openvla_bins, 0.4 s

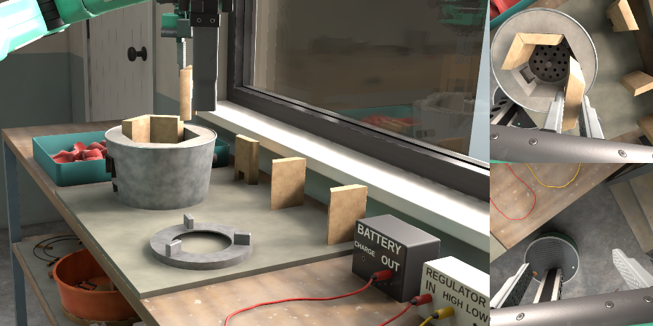R -40 -74 644, -3 96 28, 7 28 -96, 110. L -119 -196 1432, -3 96 28, 99 7 -15, 19. Base. Camera 507, 3 -96 -28

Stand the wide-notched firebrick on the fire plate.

128 128 128 128 128 128 255 88 129 119 129 73 112 1 128 128 128
